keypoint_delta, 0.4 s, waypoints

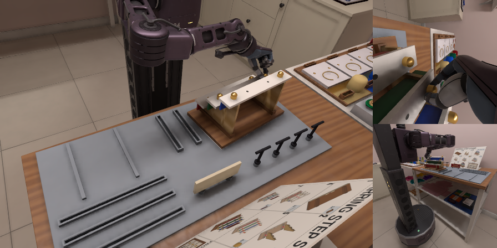R 295 460 690, 51 75 -42, 63 2 78, 5, tips 13 26 104, 13 51 105, 5 38 52, -9 36 47, -18 35 43. Base. Camera 1399, 5 72 69, 100 -8 0

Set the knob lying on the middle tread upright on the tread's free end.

R500501500493501491507501509t500491500i500510500m500500502r500500500l500500501 B500500500
